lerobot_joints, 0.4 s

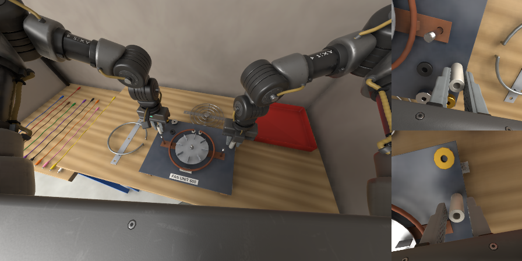R joints 106 19 -109 129 -70 3 28, 398 -136 112, 0 0 -100, -17 -98 0, 30. L joints 111 24 -120 119 -63 7 -9, 457 183 112, 1 0 -100, 18 98 0, 20. Torso joints 749. Base. Head 3 55. Camera 122 4 584, 57 3 -82, 5 -100 0
{"right_j1.pos": 105.8, "right_j2.pos": 19.1, "right_j3.pos": -109.0, "right_j4.pos": 128.9, "right_j5.pos": -70.1, "right_j6.pos": 3.1, "right_j7.pos": 27.9, "right_grip.pos": 28, "left_j1.pos": 111.0, "left_j2.pos": 24.3, "left_j3.pos": -119.6, "left_j4.pos": 119.1, "left_j5.pos": -63.0, "left_j6.pos": 6.8, "left_j7.pos": -8.9, "left_grip.pos": 18, "t1.pos": 749.2, "forward.pos": 0.0, "left.pos": 0.0, "turn_left.pos": 0.0, "pan.pos": 3.0, "tilt.pos": 55.1}

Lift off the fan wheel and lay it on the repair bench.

{"right_j1.pos": 106.3, "right_j2.pos": 19.2, "right_j3.pos": -108.7, "right_j4.pos": 129.1, "right_j5.pos": -70.2, "right_j6.pos": 3.8, "right_j7.pos": 28.0, "right_grip.pos": 33, "left_j1.pos": 111.5, "left_j2.pos": 24.4, "left_j3.pos": -119.4, "left_j4.pos": 119.3, "left_j5.pos": -63.2, "left_j6.pos": 7.3, "left_j7.pos": -8.8, "left_grip.pos": 33, "t1.pos": 749.4, "forward.pos": 0.1, "left.pos": 0.0, "turn_left.pos": 0.0, "pan.pos": 3.0, "tilt.pos": 55.1}
